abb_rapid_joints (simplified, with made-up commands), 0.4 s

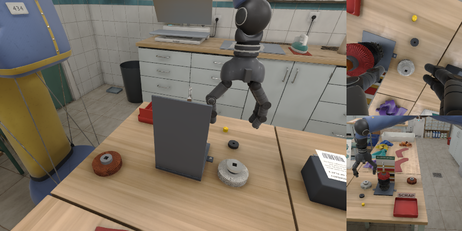R joints 104 14 -129 51 -73 26 118, 1033 -258 168, 2 -11 -99, 99 15 0, 100, tips 0 -62 177, 15 61 178, -15 61 178. Torso joints 699. Camera 951 -726 460, -18 82 -54, 98 22 1
MoveAbsJ [104.2,14.1,-128.5,51.0,-73.5,26.1,117.6], v10, fine, tool0;
g_MoveTo 100.3;
Set_thumb [0.0,-62.0,176.7];
Set_index [15.2,60.7,178.2];
Set_middle [-15.2,60.8,178.2];
Set_torso [699.5];

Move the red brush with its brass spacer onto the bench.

MoveAbsJ [109.6,10.7,-128.0,58.5,-79.5,22.9,124.0], v300, fine, tool0;
Set_thumb [0.0,-61.4,176.7];
Set_index [15.2,60.4,178.1];
Set_middle [-15.2,60.4,178.2];
